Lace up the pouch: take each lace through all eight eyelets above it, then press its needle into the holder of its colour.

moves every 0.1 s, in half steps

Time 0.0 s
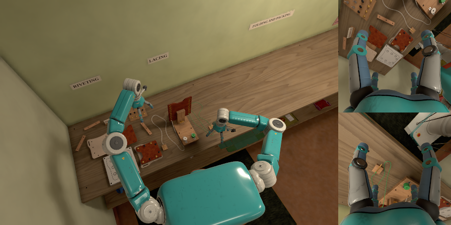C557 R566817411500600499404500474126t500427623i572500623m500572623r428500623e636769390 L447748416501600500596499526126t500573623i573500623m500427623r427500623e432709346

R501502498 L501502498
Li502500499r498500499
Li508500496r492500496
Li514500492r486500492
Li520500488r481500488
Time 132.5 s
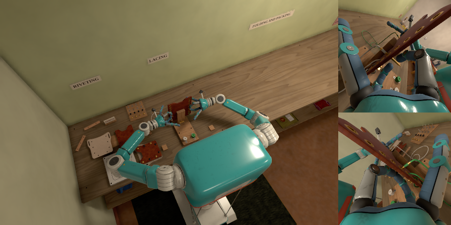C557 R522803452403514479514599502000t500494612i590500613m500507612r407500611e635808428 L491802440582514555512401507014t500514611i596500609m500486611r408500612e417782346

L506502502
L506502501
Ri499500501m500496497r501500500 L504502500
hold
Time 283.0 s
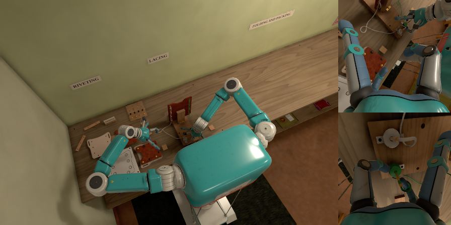C557 R529835416486598514546494588031t500478611i595500609m500522611r405500610e585748450 L464787395558577526571436530050t500532612i593500611m500468612r404500608e408746313

R500482500m500509501r498500498
R501466498
R502456496498500499500
R501450498
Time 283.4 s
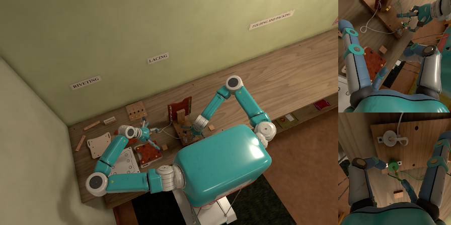C557 R529828416486598514546494589049t500468612i595500610m500531612r405500610e586743450 L464787395558577526571436529050t500532612i593500611m500468612r404500608e408746313

R503450499496500498500
R508450501495502502500
R515452506492506508500
R529454513487512514500
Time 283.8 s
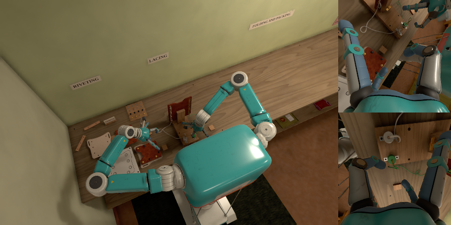C557 R530816417484598510548499588050t500468612i595500610m500531612r405500610e592736451 L464787395558577527571436529050t500532612i593500611m500468612r404500608e408746313

R543456516481516518500
R552458520478520521500e622484509
R560460524474524524500e636492498
R565462526472526525500e651496485
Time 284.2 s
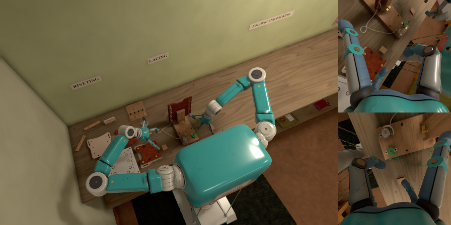C557 R540806421469595498559521578050t500468612i595500610m500531612r405500610e618733453 L464787395558577527571436529050t500532612i593500611m500468612r404500608e408746313

R571460528470526524500
R575458533470526520500
R576458537469524517500
R574460541468524514500
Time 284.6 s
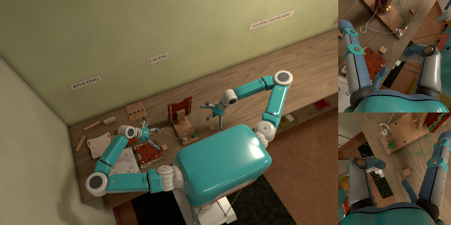C557 R554798427455588486567544560050t500468612i595500610m500531612r405500610e651733443 L464787395558577526571436529050t500532612i593500611m500468612r404500608e408746313

R572464544470524513500
R570470545474522510500
R563476540476518509500
R546484529484512506500
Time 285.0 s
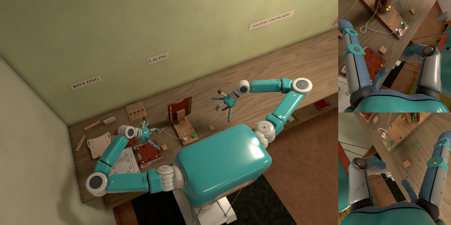C557 R569790437444579477570561537050t500468612i595500610m500531612r405500610e669732429 L464787395558577526571436529050t500532612i593500611m500468612r404500608e408746313

R527492518490508502500
R512498507
R504500502
hold
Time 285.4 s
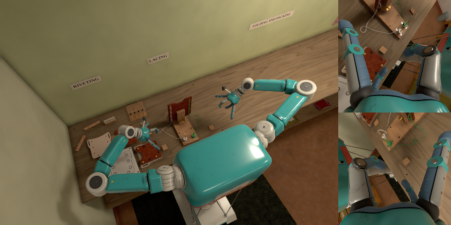C557 R574788441441577475571564529050t500468612i595500610m500531612r405500610e671732426 L464787395558577526571436529050t500532612i593500611m500468612r404500608e408746313

hold
hold
hold
hold
